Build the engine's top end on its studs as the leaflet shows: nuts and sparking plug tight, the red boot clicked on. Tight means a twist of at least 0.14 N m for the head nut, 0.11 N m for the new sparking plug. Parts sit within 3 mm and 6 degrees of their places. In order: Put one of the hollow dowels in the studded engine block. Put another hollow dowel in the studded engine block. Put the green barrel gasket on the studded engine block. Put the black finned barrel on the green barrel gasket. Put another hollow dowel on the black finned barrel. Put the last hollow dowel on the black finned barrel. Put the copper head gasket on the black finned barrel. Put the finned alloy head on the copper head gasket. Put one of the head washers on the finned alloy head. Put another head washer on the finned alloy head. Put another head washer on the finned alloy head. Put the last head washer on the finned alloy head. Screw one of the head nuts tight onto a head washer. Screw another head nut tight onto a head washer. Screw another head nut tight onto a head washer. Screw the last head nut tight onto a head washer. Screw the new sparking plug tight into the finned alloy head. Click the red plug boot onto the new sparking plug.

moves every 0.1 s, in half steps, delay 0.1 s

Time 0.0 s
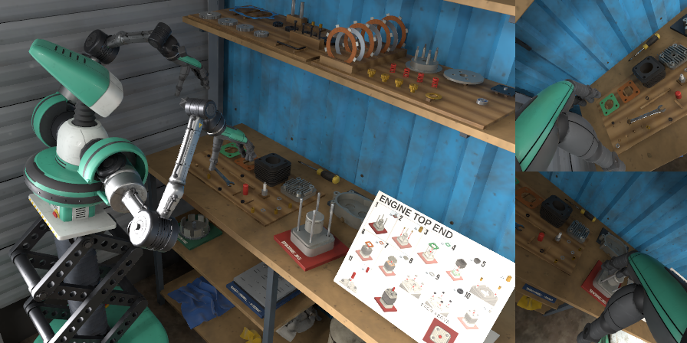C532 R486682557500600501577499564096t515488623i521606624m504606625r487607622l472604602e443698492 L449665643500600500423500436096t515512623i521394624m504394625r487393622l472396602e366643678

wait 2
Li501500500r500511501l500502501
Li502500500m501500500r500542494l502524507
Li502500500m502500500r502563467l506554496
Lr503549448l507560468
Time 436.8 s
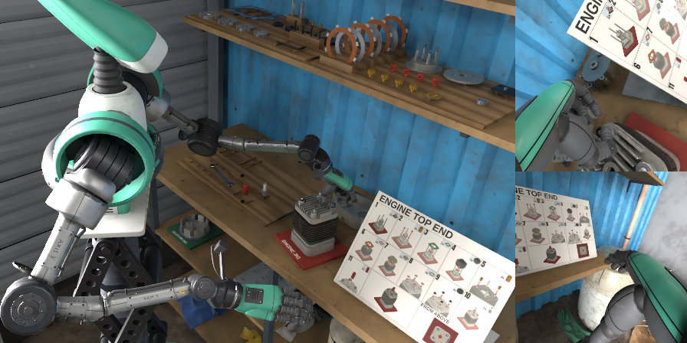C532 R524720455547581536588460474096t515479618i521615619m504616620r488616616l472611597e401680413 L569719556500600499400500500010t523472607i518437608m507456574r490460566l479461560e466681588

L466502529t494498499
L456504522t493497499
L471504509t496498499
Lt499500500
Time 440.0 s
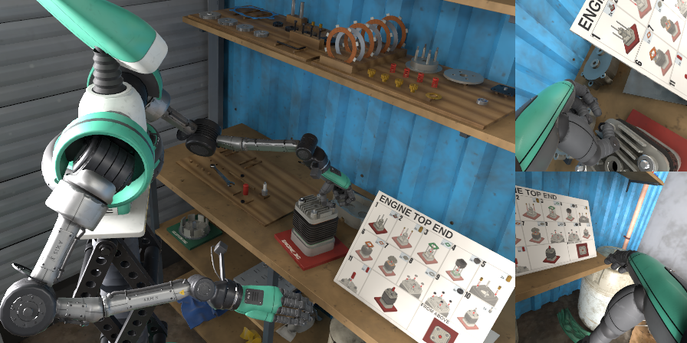C532 R524720455547580536588460474096t515479618i521615619m504616620r488616616l472611597e401680413 L566719557500600500400500499008t522469607i518436608m507456574r490460566l479461560e465682589

L487500488t497500499
L496500474t501501500i500501499
L498500470
L522500476i500504498
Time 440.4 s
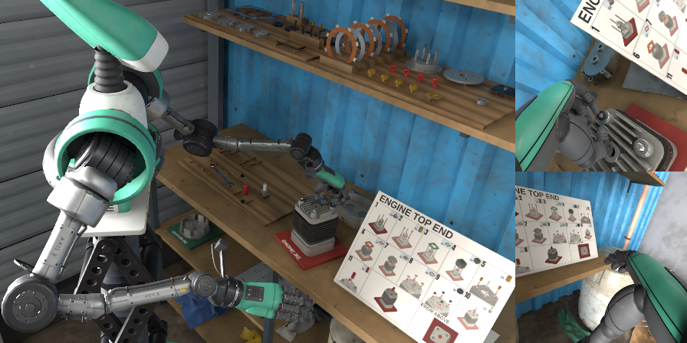C532 R525720456547581536588460474096t515479618i521615619m504616620r488616616l472611597e402680413 L564719557500600500400500499010t517469606i517433609m507456574r490460566l479461560e462684591

L542500491i501505498
L532498510i500502500
L509498523
L502500533i500499501
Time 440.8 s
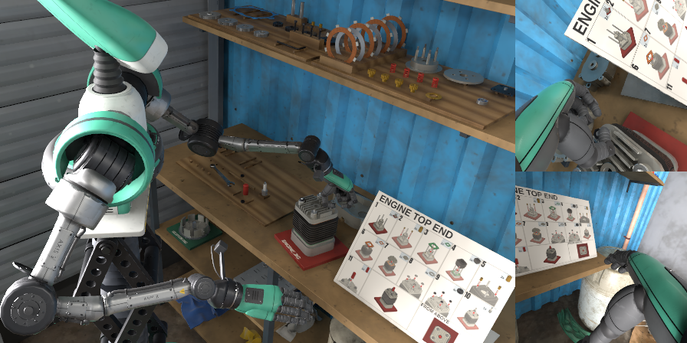C532 R524720455547581536588460474096t515479618i521615619m504616620r488616616l472611597e402680413 L569719554500600500400500499010t519471607i518437607m507456574r490460566l479461560e466681587

L500502534
L479504531t494498499
L457504524t491498499
L465504511t490499499
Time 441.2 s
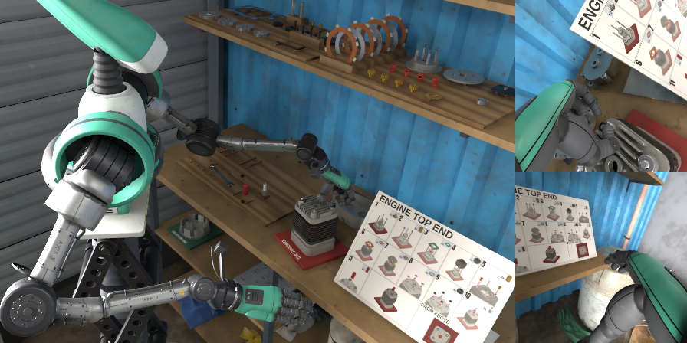C532 R525720455547581536588460474096t515479618i521615619m504616620r488616616l472611597e402680413 L565719559500600500400500499008t519469606i518436608m507456574r490460566l479461560e462683591

L488500486t497500500
L496500474t501500500i500501499
L498500470t502501500i500502499
L520500478
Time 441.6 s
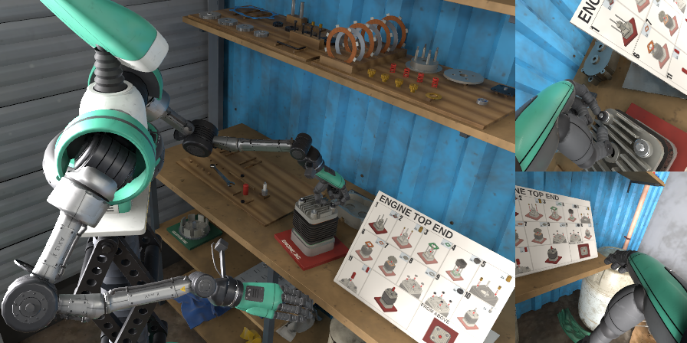C532 R525720456547581536588460474096t515479618i521615619m504616620r488616616l472611597e402680413 L564719557500600500400500499010t517469606i517433609m507456574r490460566l479461560e462684591

L542500491i501505498
L533498511i500502499
L508498522
L502500530t499498500i500500501
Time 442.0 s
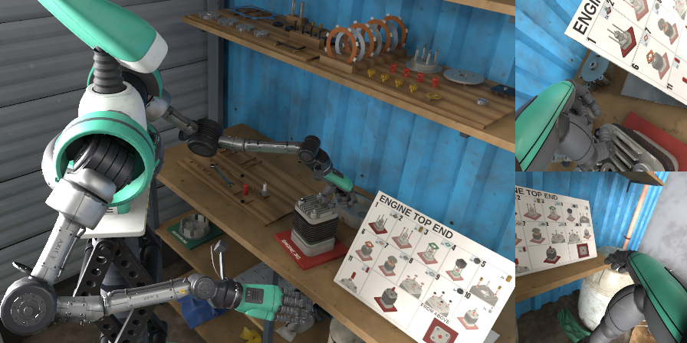C532 R524720455547581536588460474096t515479618i521615619m504616620r488616616l472611597e402680413 L569719555500600500400500499010t520471606i518437607m507456574r490460566l479461560e466681587

L500502534t496498500
L479502531
L457504524
L464504513t491500499
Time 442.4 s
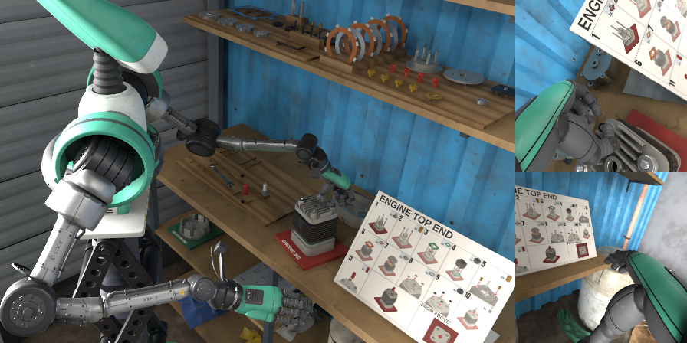C532 R525720455547581536588460474096t515479618i521615619m504616620r488616616l472611597e402680413 L565719558500600500400500499008t520469607i518437608m507456574r490460566l479461560e462683591

L485500489t496500499
L496500474t499501500i500501499
L500500469t500501500
L521500475t501501500i501503498
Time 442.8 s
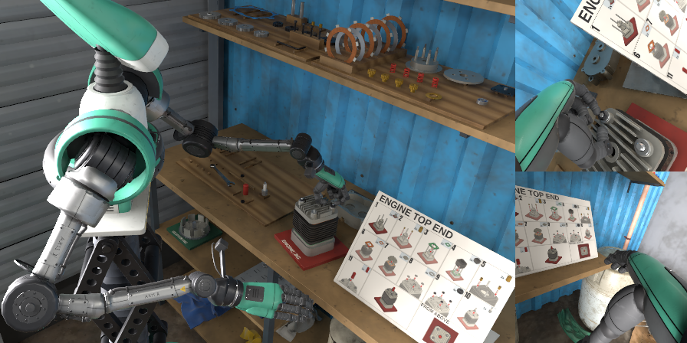C532 R525720457547581536588460474096t515479618i521615619m504616620r488616616l472611597e402680413 L564719557500600500400500498010t516469606i517433609m507456574r490460566l479461560e462684591

L542500491i501504498
L533498511
L509498523i500500501
L502500530
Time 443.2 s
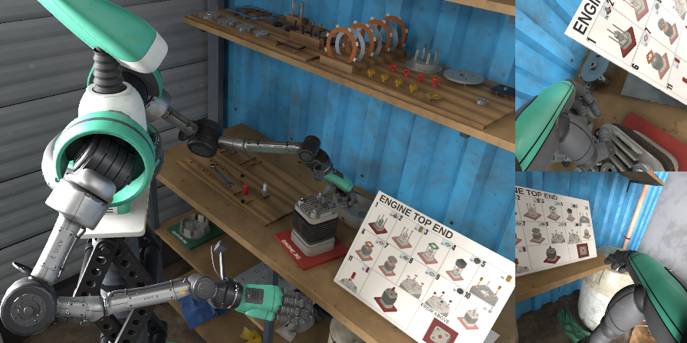C532 R524720455547581536588460474096t515479618i521615619m504616620r488616616l472611597e402680413 L569719555500600499400500499010t521471607i518437607m507456574r490460566l479461560e466681587

L500502534t496498500
L479502531
L455504525t491498499e466520537
L462506520t490498499
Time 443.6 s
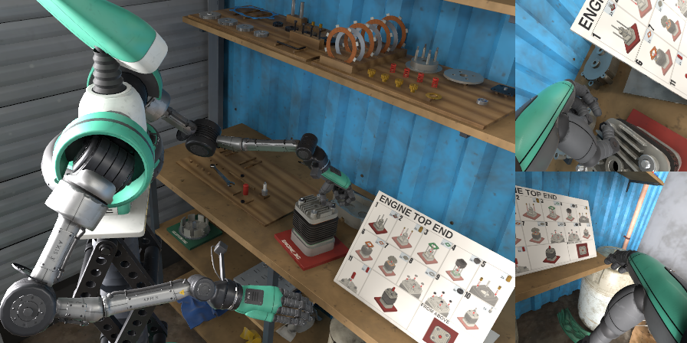C532 R525720455547581536588460474096t515479618i521615619m504616620r488616616l472611597e402680413 L565719559500600500400500499009t518470607i518436608m507456574r490460566l479461560e462683591

L481502506t498500500
Lt501500500i500500499
hold
Lt501500500
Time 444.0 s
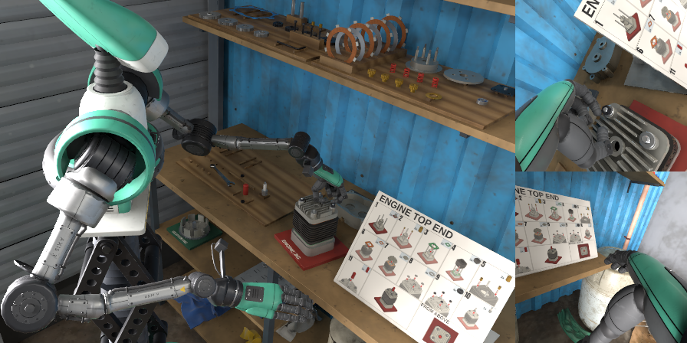C532 R524720456547581536588460474096t515479618i521615619m504616620r488616616l472611597e402681413 L563719560500600500400500499008t517469606i518436608m507456574r490460566l479461560e461684593

hold
L500500494i500501500
L506500485
L505500475
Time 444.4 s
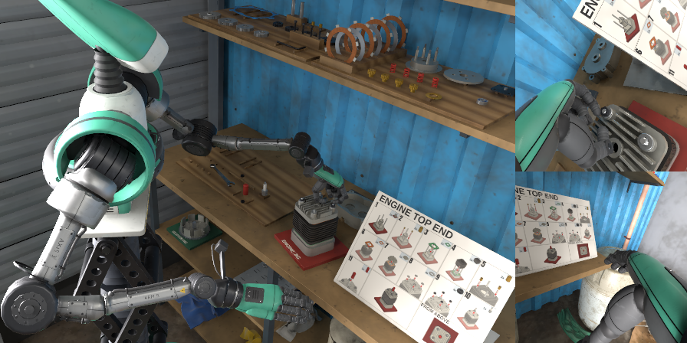C532 R524720456547581536588460474096t515479618i521615619m504616620r488616616l472611597e402681413 L563719559500600500400500499008t517469606i518436608m507456574r490460566l479461560e461684593

L498500467i500502500
L508500472
L534502484
L542498503
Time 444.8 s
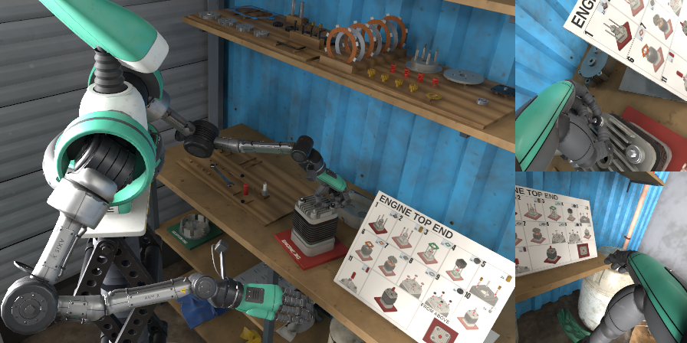C532 R525720456547581536588460474096t515479618i521615619m504616620r488616616l472611597e402681413 L565720554500600500400500499008t517469606i518436608m507456574r490460566l479461560e463684590

L520498517
L503500529i500499500
L503502534
L492502533t495499499
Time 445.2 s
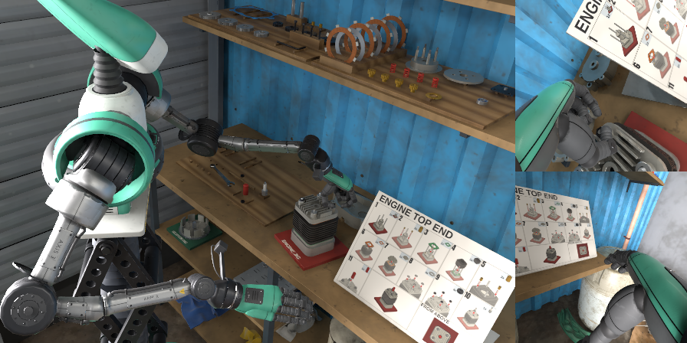C532 R524720455547581536588460474096t515479618i521615619m504616620r488616616l472611597e401681413 L569719555500600499400500500009t523470607i518436608m507456574r490460566l479461560e466681588

L464504528t494499499
L457504518t490500499
L477500498t493499499
L494500481t499500500
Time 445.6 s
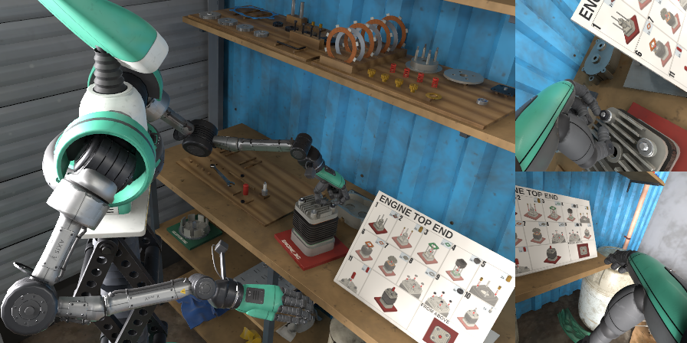C532 R525720456547581536588460474096t515479618i521615619m504616620r488616616l472611597e402681413 L564719559501600500400501499009t517470606i518435608m507456574r490460566l479461560e461684592

L497500471i500502499
L510500471
L534502479
L541500502t501500500
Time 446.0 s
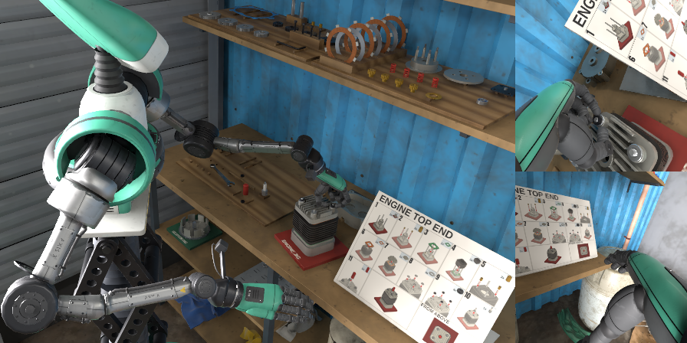C532 R525720456547581536588460474096t515479618i521615619m504616620r488616616l472611597e402681413 L565720554500600500400500499009t517470606i518436608m507456574r490460566l478461560e462684590

L520498517
L503500529
L503500534
L492502533t495499500
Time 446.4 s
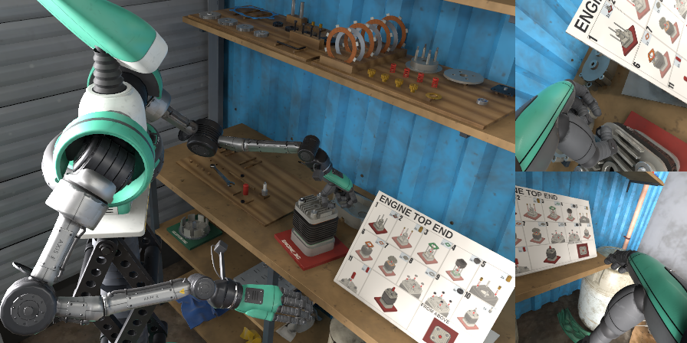C532 R524720455547581536588460474096t515479618i521615619m504616620r488616616l472611597e401681413 L569719556500600499400500500010t524471607i518436608m507456574r490460566l479461560e466681588

L465502527t494498500
L457504518t492498499
L478502495t494498499
L496500480t498500500
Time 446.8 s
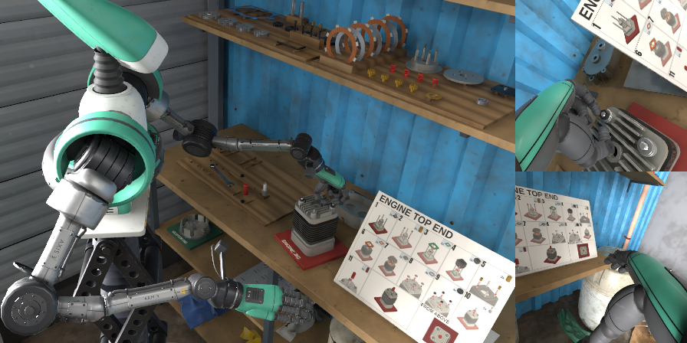C532 R525720456547581536588460474096t515479618i521615619m504616620r488616616l472611597e402681413 L564720559501600500400501499008t518469606i518436608m507456574r490460566l479461560e461684591

L495500470t500501500
L510500471
L534502479
L541500499t501500500
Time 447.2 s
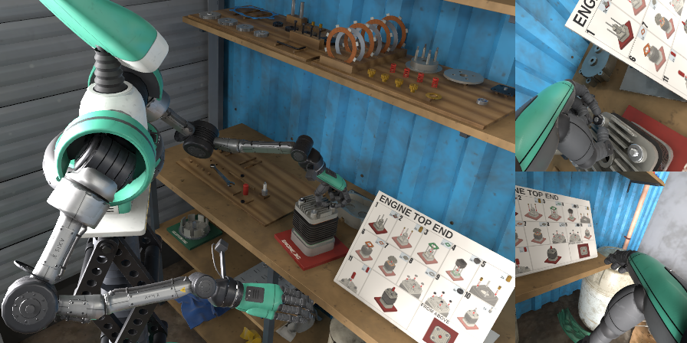C532 R524720456547581536588460474096t515479618i521615619m504616620r488616616l472611597e402681413 L567720554500600500400500499009t517470606i518436608m507456574r490460566l479461560e464683588

L519498516
L503500529
L503500534
L492502533
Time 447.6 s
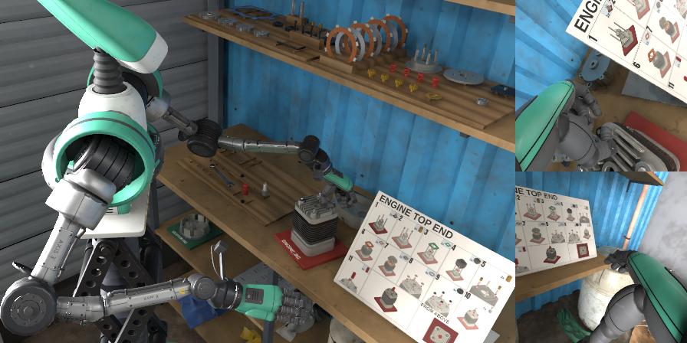C532 R524720455547580536588460474096t515479618i521615619m504616620r488616616l472611597e401681413 L569719556500600499400500500011t523472607i518436608m507456574r490460567l478461560e466681587

L465502527e472516535
L458504515t493498499
L478502493
L495500478
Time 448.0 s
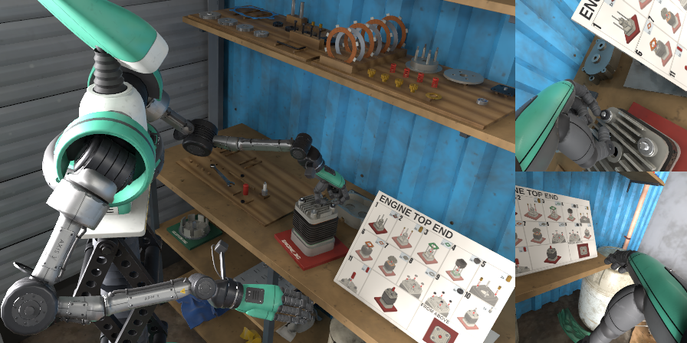C532 R525720456547581536588460474096t515479618i521615619m504616620r488616616l472611597e402681413 L564720559501600500400501499009t518470606i518436608m507456574r490460566l478461560e462684592

L495500470i500501500
L508500472
L534502479
L541500499
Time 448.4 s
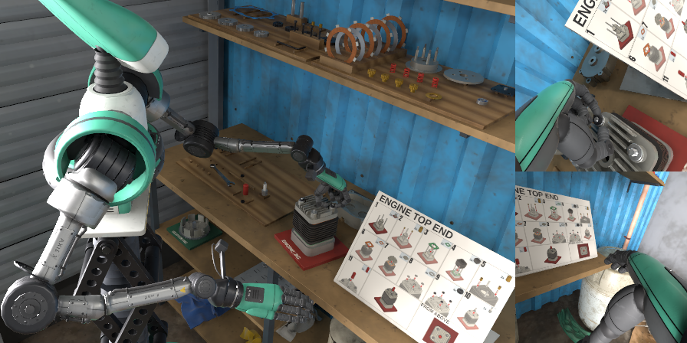C532 R524720456547581536588460474096t515479618i521615619m504616620r488616616l472611597e402681413 L565720555500600500400500499009t518470606i517436608m507456574r490460566l478461560e463684590

L521500516
L503500529
L503502534
L490502532t495499500
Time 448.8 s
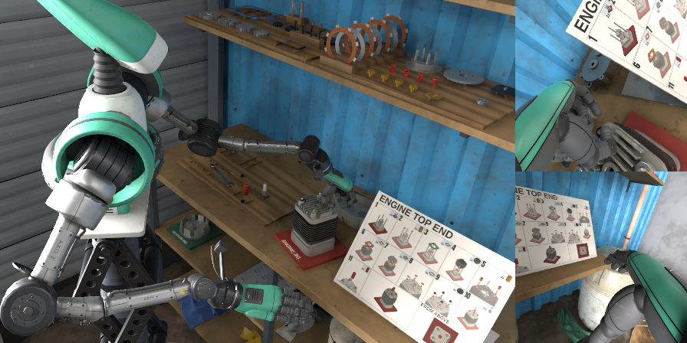C532 R524720455547581536588460474096t515479618i521615619m504616620r488616616l472611597e402681413 L569719555500600499400500500009t523470607i518436608m507456574r490460566l479461560e466681588

L464502528t494499500
L456510516
L478508493t497501501
L496502477
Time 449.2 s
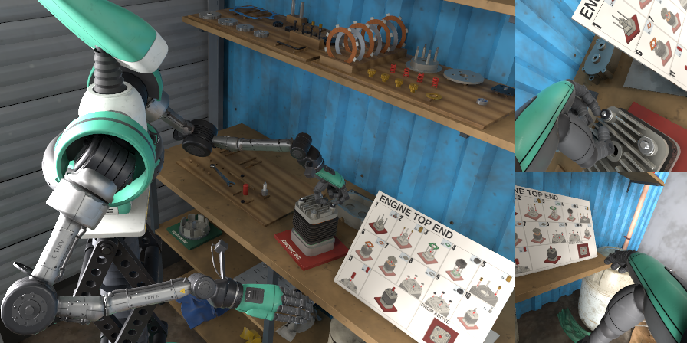C532 R525719456547581536588460474096t515479618i521615619m504616620r488616616l472611597e402681413 L564720559501600500400501499009t518469606i517436608m507456574r490460566l478461560e461684592

L497502469t499500500
L508500472t501500500
L533502480t501500500
L540500495
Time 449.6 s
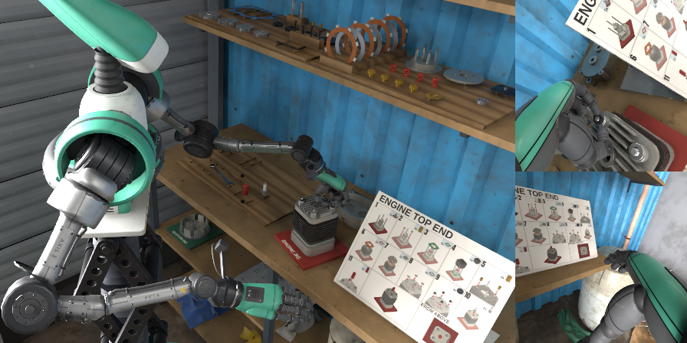C532 R524720456547581536588460474096t515479618i521615619m504616620r488616616l472611597e402681413 L565720555500600499400500499009t517470606i518436608m507456574r490460566l478461560e462684590

L521498516
L505500527
L503500534
L492502533t496499500
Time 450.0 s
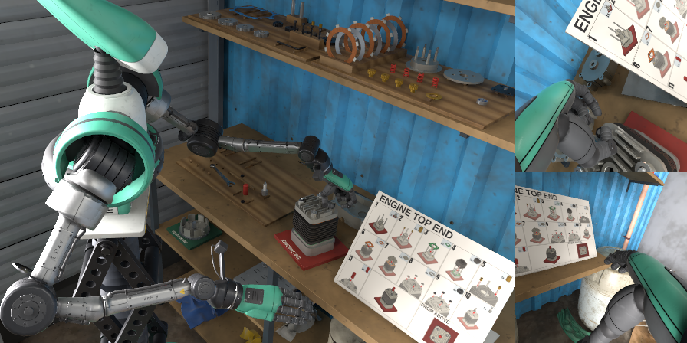C532 R524720455547581536588460474096t515479618i521615619m504616620r488616616l472611597e402681413 L569720555500600499400500500010t522471607i518436608m507456574r490460567l478461560e466681587

L465502527
L456504522
L472504513
L490500503
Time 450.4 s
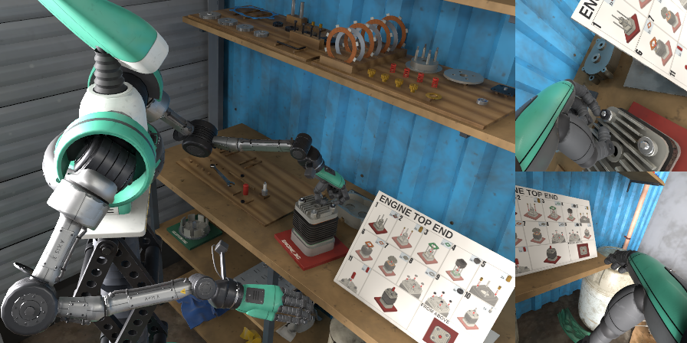C532 R525720456547581536588460474096t515479618i521615619m504616620r488616616l472611597e402681413 L563720560501600500400501499009t518470607i518436608m507456574r490460566l478461560e461684592

hold
hold
hold
hold
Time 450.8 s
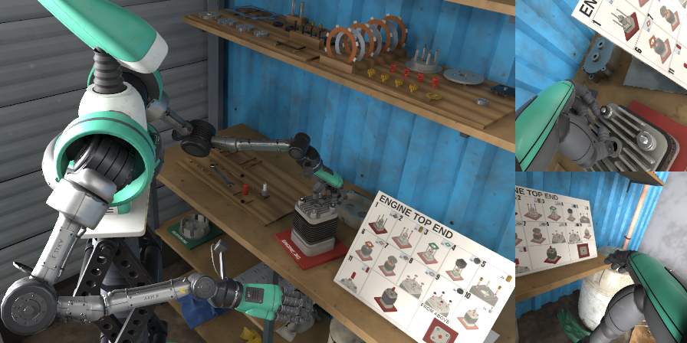C532 R524720456547581536588460474096t515479618i521615619m504616620r488616616l472611597e402681413 L563720560500600500400500499009t517470607i518436608m507456574r490460566l479461560e460685592

L500500497
hold
hold
hold
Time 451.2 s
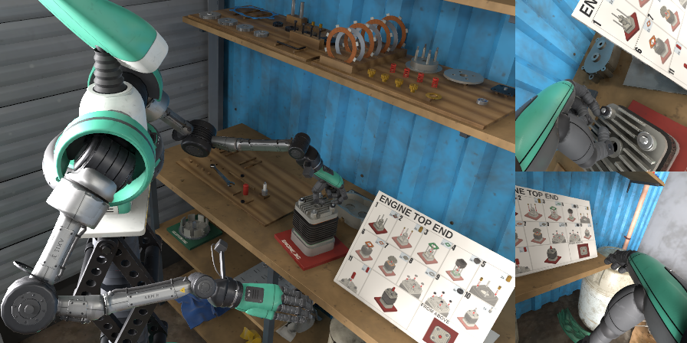C532 R524720456547581536588460474096t515479618i521615619m504616620r488616616l472611597e402681413 L563720560500600500400500499009t517470607i518436608m507456574r490460566l478461560e460685592

hold
hold
hold
hold
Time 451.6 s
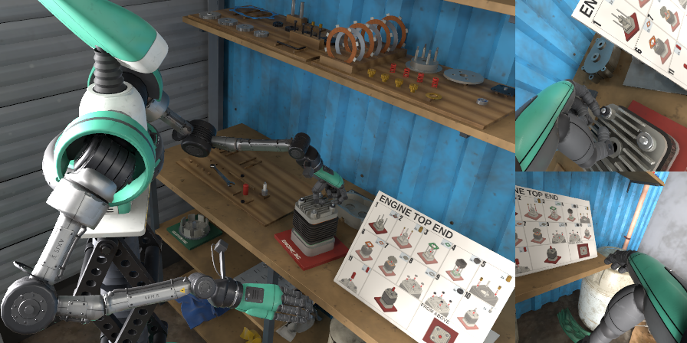C532 R524720456547581536588460474096t515479618i521615619m504616620r488616616l472611597e402681413 L563720560500600500400500499009t517470607i518436608m507456574r490460566l478461560e460685592

hold
hold
L505498488
L507498478
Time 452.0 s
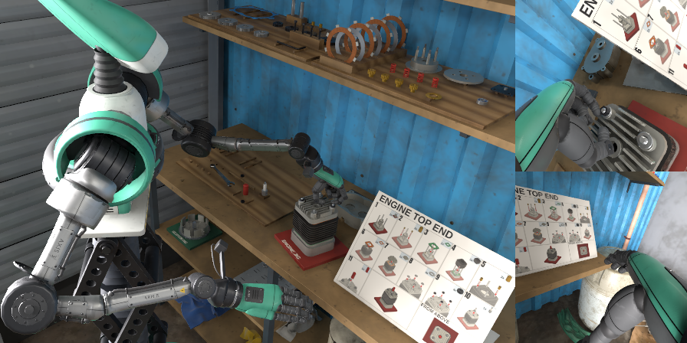C532 R524720456547581536588460474096t515479618i521615619m504616620r488616616l472611597e402681413 L563720560500600500400500499009t517470607i518436608m507456574r490460567l478461560e460685592

L503498469
L500502469
L521502475
L542502493
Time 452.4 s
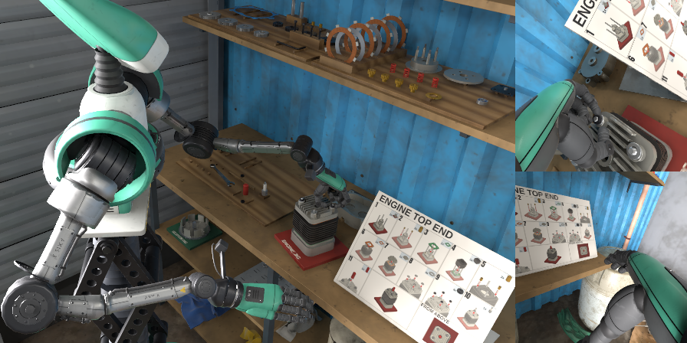C532 R525720456547581536588460474096t515479618i521615619m504616620r488616616l472611597e402681413 L564720554500600499400500499009t517470607i517435608m507456574r490460566l478461560e462684589

L533498511
L511498525
L503498531
L500502534
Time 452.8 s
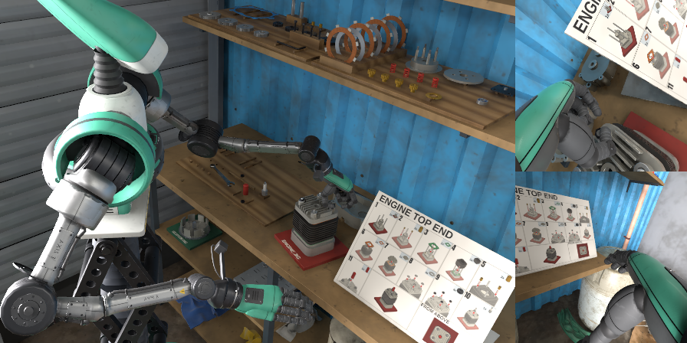C532 R524720455547581536588460474096t515479618i521615619m504616620r488616616l472611597e402681413 L569720555500600499400500500010t521471607i518436608m507456574r490460566l478461560e466681587

L478504529e482508528
L456512519
L465510509
L487506490t496503501
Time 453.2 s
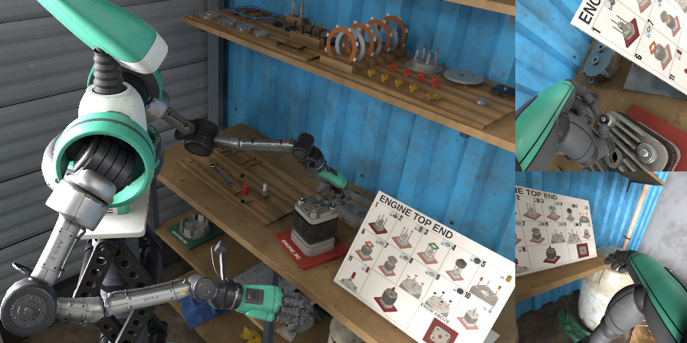C532 R525720455547581536588460474096t515479618i521615619m504616620r488616616l472611597e402681413 L564720558500600500400500499008t519469606i518436608m507456574r490460566l478461560e463683591

L496502477t499501500
L498500470
L521502475t501500500
L542502488
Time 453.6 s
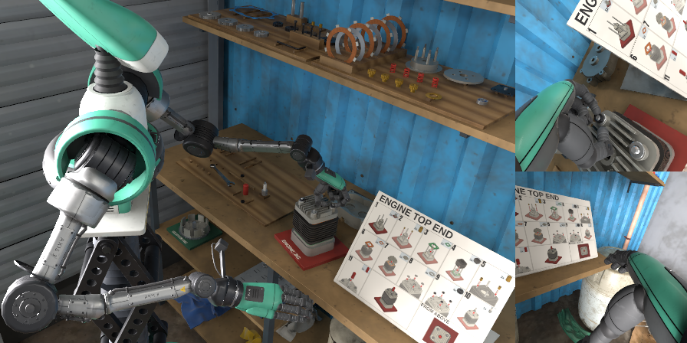C532 R524720456547581536588460474096t515479618i521615619m504616620r488616616l472611597e402681413 L564720555500600500400500499010t517470606i517434609m507456574r490460566l478461560e462684590

L533500508
L509498523
L500500531t499499500
L499500533
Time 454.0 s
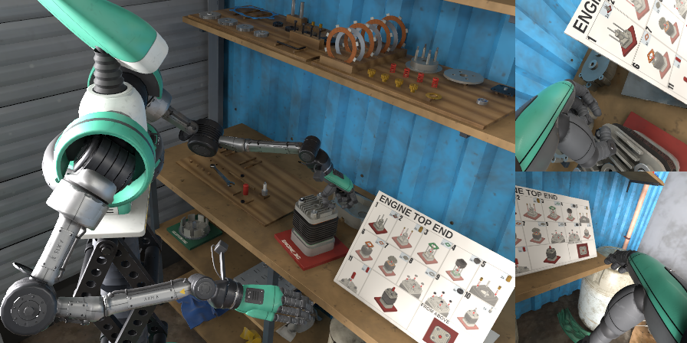C532 R524720455547581536588460474096t515479618i521615619m504616620r488616616l472611597e402681413 L569720555500600500400500500009t521471606i518436608m507456574r490460567l478461560e466681587

L476504528
L456512519
L465510509
L487506488t496503502
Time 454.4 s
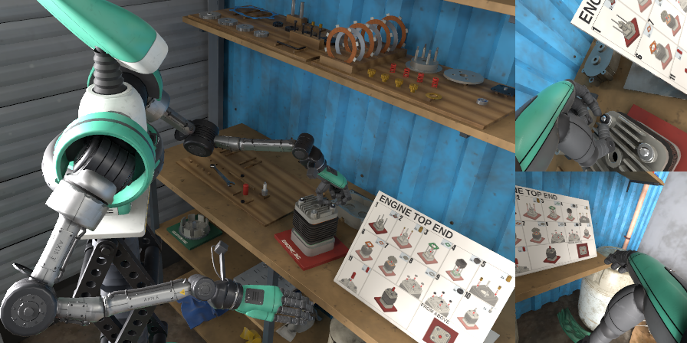C532 R525720455547581536588460474096t515479618i521615619m504616620r488616616l472611597e402681413 L564720558500600500400500499007t519468606i518436608m507456574r490460566l478461560e463683591

L495502475t499501500
L497502469
L521502475
L543502479
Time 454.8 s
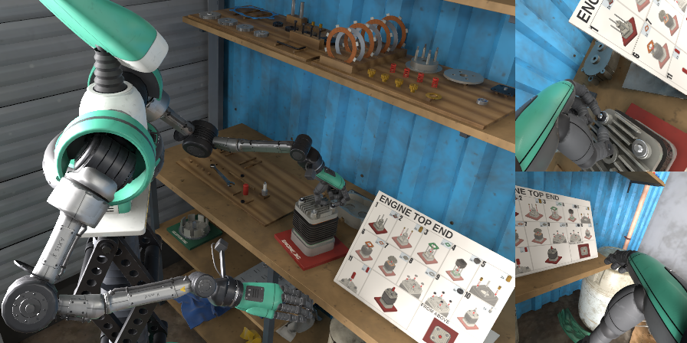C532 R524719456547581536588460474096t515479618i521615619m504616620r488616616l472611597e402681413 L565720555500600499400500499009t517470606i517435608m507456574r490460566l478461560e463683589

L534500503
L511498519t500499500
L502500530
L500504534
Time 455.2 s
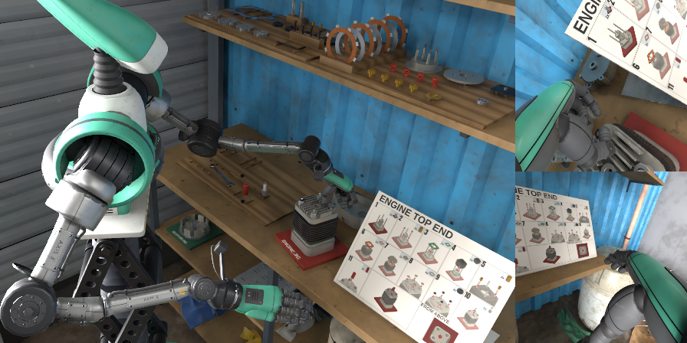C532 R524720455547580536588460474096t515479618i521615619m504616620r488616616l472611597e402681413 L569719555500600499400500499008t521470606i518436608m507456574r490460567l478461560e466681587

L478508529
L456512519
L464510507t493504502
L485508492t494505502
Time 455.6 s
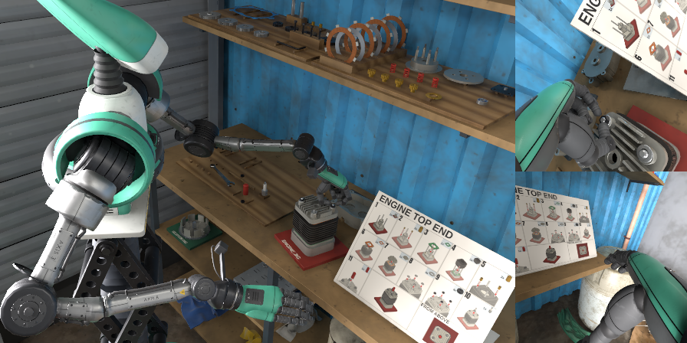C532 R525720455547581536588460474096t515479618i521615619m504616620r488616616l472611597e402681413 L564720558500600500400500499007t519468606i518436608m507456574r490460566l478461560e463683590

L495502475t499501501
L497502469
L521502472t501500500
L543502479
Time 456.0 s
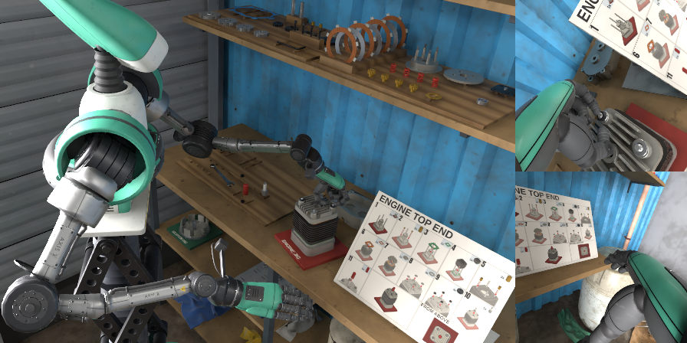C532 R524719457547581536588460474096t515479618i521615619m504616620r488616616l472611597e402681413 L564720557500600500400500498010t517470607i517435608m507456574r490460566l478461560e462684590

L534500497
L513498518
L502502530
L500504534t498499500
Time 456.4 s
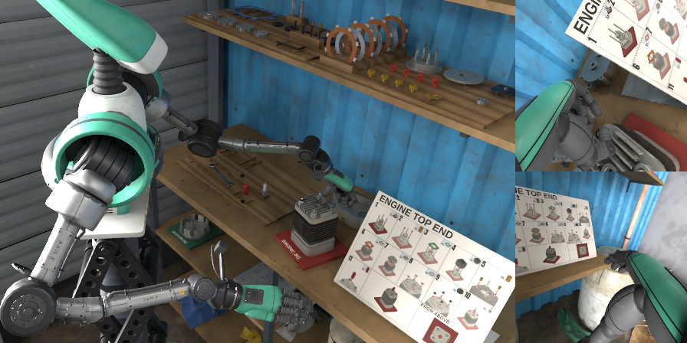C532 R524720455547580536588460474096t515479618i521615619m504616620r488616616l472611597e402681413 L569719555500600499400500500009t521470606i518436608m507456574r490460567l478461560e466681587

L476508528e479510528
L456512519
L464510507
L487506490t495503502
